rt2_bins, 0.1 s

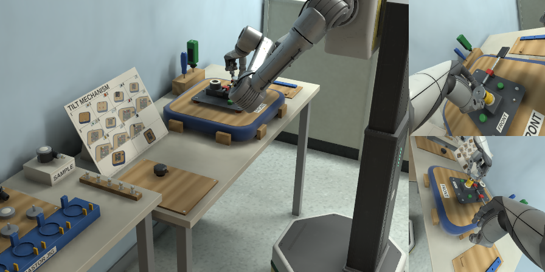R 404 -258 180, 0 1 -100, 76 65 1, 26, tips 15 29 134, 26 72 136, 7 72 135, -11 43 71. L 524 -22 180, 0 0 -100, -87 49 0, 19, tips 15 -26 134, 16 -75 135, 7 -48 68, -12 -47 60. Base. Camera -458 1999 1116, 43 -77 -48, -87 -49 0

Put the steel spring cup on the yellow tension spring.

0 128 128 128 128 128 128 190 128 128 128 128 128 128 128 128 128 128 128 128 128 128 126 128 128 128 245 128 128 128 128 128 128 128 128 128 128 128 128 128 128 128
